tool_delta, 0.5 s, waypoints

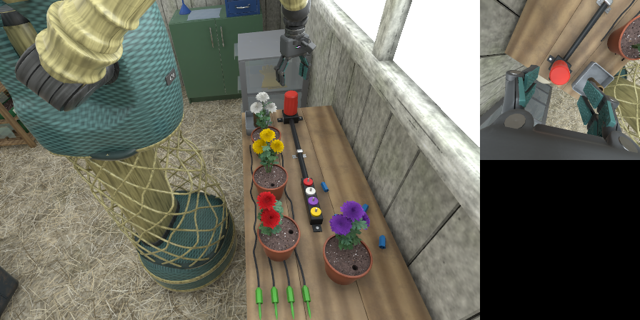R 147 467 882, 0 100 1, -94 0 -34, 80. Camera 657, -6 70 71, 100 9 0

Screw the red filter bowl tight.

done
